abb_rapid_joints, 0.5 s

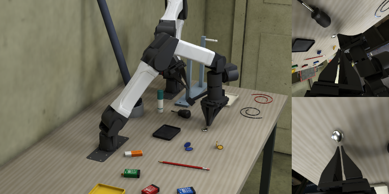R joints 52 40 73 64 94 -21, 330 6 871, 8 0 -100, -95 29 -7, 6. L joints 78 -16 125 43 127 3, 213 68 979, 67 -25 -70, 71 49 50, 6. Camera 832 -1630 1686, -39 84 -39, 90 43 0
T_ROB_R: MoveAbsJ [52.3,39.8,73.5,64.1,93.6,-21.1], vmax, fine, tool0;
T_ROB_R: g_MoveTo 5.5;
T_ROB_L: MoveAbsJ [77.6,-16.5,125.2,42.6,126.7,2.5], vmax, fine, tool0;
T_ROB_L: g_MoveTo 5.8;

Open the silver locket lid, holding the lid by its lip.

T_ROB_R: MoveAbsJ [52.3,38.8,76.6,62.4,94.4,-21.1], vmax, fine, tool0;
T_ROB_R: g_MoveTo 5.6;
T_ROB_L: g_MoveTo 6.2;
